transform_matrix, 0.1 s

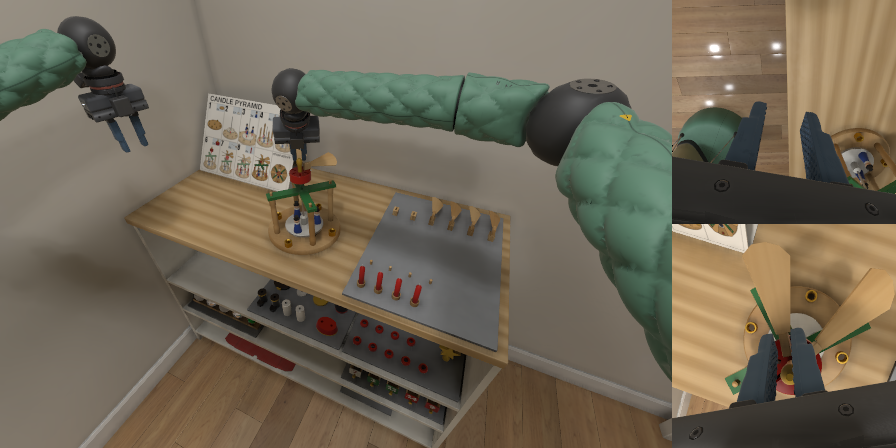R 865 268 250, 37 11 -92, 29 -96 0, 14. L 715 630 321, 0 0 -100, 88 -47 0, 31. Base. Head 11 40. Camera 148 25 644, 75 15 -65, 19 -98 0
right matrix: 0.882 0.290 0.371 0.865 0.267 -0.957 0.114 0.268 0.388 -0.001 -0.922 0.250; gripper: 0.014
left matrix: 0.468 0.884 0.000 0.715 0.884 -0.468 -0.002 0.630 -0.002 0.001 -1.000 0.321; gripper: 0.031
base: 0.000 0.000 0.000
head: 0.196 0.695

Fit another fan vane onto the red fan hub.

right matrix: 0.885 0.282 0.371 0.868 0.258 -0.960 0.114 0.256 0.388 -0.005 -0.922 0.271
